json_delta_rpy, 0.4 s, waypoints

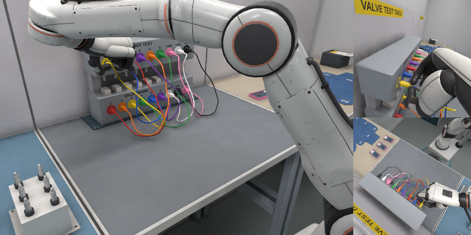R 728 213 1057, 52 -18 -84, 12 -95 28, 0, tips 24 53 155, 26 80 157, 9 61 102, -14 57 91, -30 55 83. Base. Camera -83 460 1312, 77 -45 -45, -50 -87 1

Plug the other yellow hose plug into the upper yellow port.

{"arm": {"position": {"x": -3.9, "y": 0.1, "z": 1.0}, "rotation": {"roll": 0.2, "pitch": -2.3, "yaw": 0.6}, "thumb": {"thumb_x": 0.0, "thumb_y": 5.5, "thumb_z": 0.0}, "index": {"index_x": 0.9, "index_y": -6.4, "index_z": -0.4}, "middle": {"middle_x": -0.5, "middle_y": 0.6, "middle_z": 3.1}, "ring": {"ring_x": -0.1, "ring_y": -0.1, "ring_z": 2.7}, "little": {"little_x": 0.7, "little_y": 0.0, "little_z": 2.6}}}
